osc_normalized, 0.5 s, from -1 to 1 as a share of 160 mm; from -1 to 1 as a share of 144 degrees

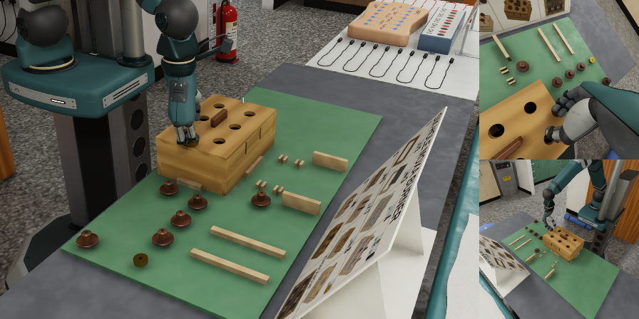R 164 477 143, -58 -13 -80, 78 20 -60, 29, tips 15 24 124, 24 69 125, 6 68 125. Base. Camera 990 968 664, -77 -36 -53, -44 90 3

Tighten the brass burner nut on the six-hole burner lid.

[0.039, 0.084, -0.001, 0.001, 0.000, -0.442, 0.07, 0.000, 0.000, 0.000, 0.000, 0.000, 0.000, -0.001, 0.008, -0.001, 0.000, 0.000, 0.000]
